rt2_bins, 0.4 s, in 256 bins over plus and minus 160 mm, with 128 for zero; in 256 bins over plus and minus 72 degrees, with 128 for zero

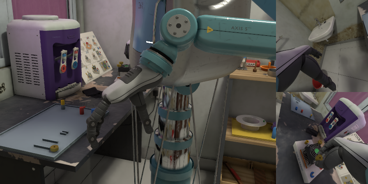R -117 -635 866, 1 0 -100, 100 -2 1, 17, tips 15 29 124, 24 62 126, 6 61 125. L 350 340 921, 0 0 -100, -100 0 0, 96, tips 15 12 123, 21 -106 124, 4 -106 125. Base. Camera 533 788 1163, -41 -86 -31, -90 43 2

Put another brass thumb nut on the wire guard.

0 126 128 125 128 128 128 248 128 128 128 128 128 128 128 128 128 128 128 128 128 128 128 0 128 128 128 128 128 128 128 128 128 128 128 128
